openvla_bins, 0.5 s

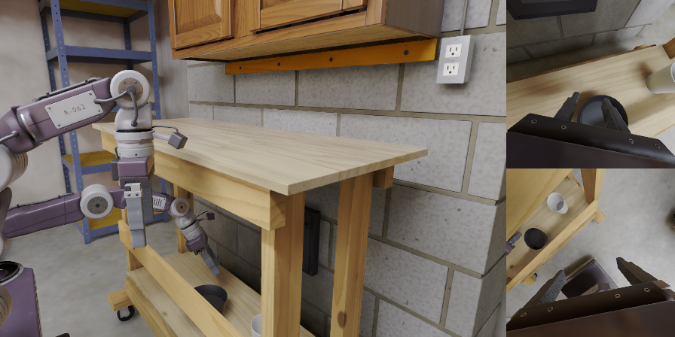R -215 114 623, 0 97 25, 19 25 -95, 110. L -135 357 1148, 47 85 22, 13 18 -98, 50. Camera 1000, 0 -97 -24

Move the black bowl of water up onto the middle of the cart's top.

128 128 128 128 128 128 255 96 151 146 99 147 111 116
